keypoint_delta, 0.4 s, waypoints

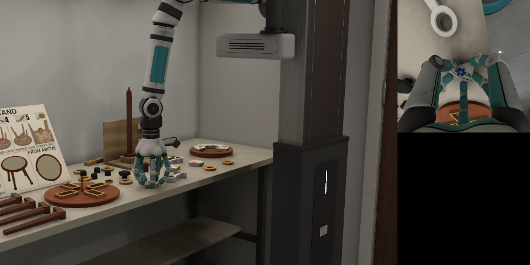R -159 484 1785, 0 100 0, -42 0 -91, 42, tips 0 -28 147, 31 -10 146, 16 22 148, -19 26 147, -30 -10 147. Camera 1260, 0 17 98, 100 -1 0

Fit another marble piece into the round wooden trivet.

R500501500490500479509499520t500510495i487504496m492489494r509487494l514505495
